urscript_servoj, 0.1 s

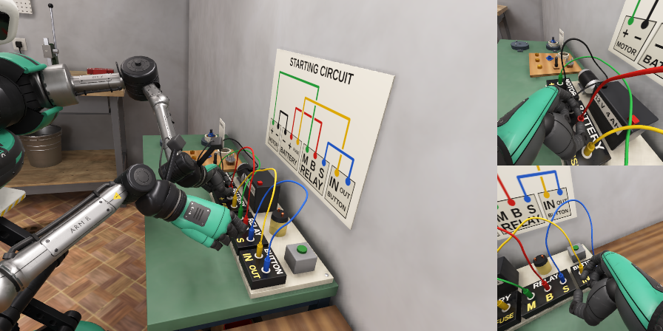R joints 72 43 -68 112 31 -64 111, 593 -42 101, 30 61 -74, 90 -44 0, 8, tips 18 30 106, 18 64 108, 6 43 74, -10 40 66, -21 39 60. L joints 112 22 -121 95 -124 100 10, 604 181 62, 71 15 -69, 18 -98 -2, 1, tips 17 -35 106, 20 -56 109, 7 -45 63, -10 -43 56, -22 -42 51. Torso joints 216. Base. Camera 587 -563 482, 7 91 -41, 100 -3 9
servoj([1.2582, 0.7573, -1.1824, 1.9613, 0.5419, -1.1222, 1.9405]) # right
rq_move(232) # right
set_thumb([0.018, 0.030, 0.106]) # right
set_index([0.018, 0.064, 0.108]) # right
set_middle([0.006, 0.043, 0.074]) # right
set_ring([-0.010, 0.040, 0.066]) # right
set_little([-0.021, 0.039, 0.060]) # right
servoj([1.9484, 0.3875, -2.1152, 1.6510, -2.1713, 1.7470, 0.1817]) # left
rq_move(253) # left
set_thumb([0.017, -0.035, 0.106]) # left
set_index([0.020, -0.056, 0.109]) # left
set_middle([0.007, -0.045, 0.063]) # left
set_ring([-0.010, -0.043, 0.056]) # left
set_little([-0.022, -0.042, 0.051]) # left
set_torso([0.216])
set_base([0.000, 0.000, 0.0000])

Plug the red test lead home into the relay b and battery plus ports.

servoj([1.2584, 0.7568, -1.1824, 1.9603, 0.5422, -1.1221, 1.9401]) # right
set_index([0.017, 0.064, 0.108]) # right
set_middle([0.006, 0.044, 0.074]) # right
servoj([1.9473, 0.3872, -2.1155, 1.6494, -2.1716, 1.7451, 0.1816]) # left
rq_move(254) # left
set_thumb([0.019, -0.048, 0.100]) # left
set_index([0.021, -0.043, 0.100]) # left
set_middle([0.007, -0.044, 0.064]) # left
set_ring([-0.010, -0.044, 0.055]) # left
set_little([-0.021, -0.042, 0.051]) # left
set_base([0.000, 0.000, 0.0001])
